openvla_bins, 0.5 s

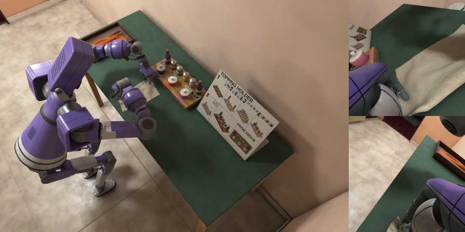R -341 -120 1663, 5 56 83, -61 -64 47, 0, tips 15 38 125, 16 53 126, 6 45 63, -10 43 55. L -176 -231 1728, 0 51 86, -60 -68 41, 23, tips 15 -20 124, 15 -73 125, 6 -44 74, -10 -40 66. Base. Camera 1367, -1 -52 -85

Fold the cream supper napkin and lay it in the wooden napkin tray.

128 128 128 128 128 128 0 128 128 128 128 128 128 128 128 128 128 128 128 127 128 130 128 128 128 46 128 125 128 128 131 128 128 128 128 128 128 128 128 128 128
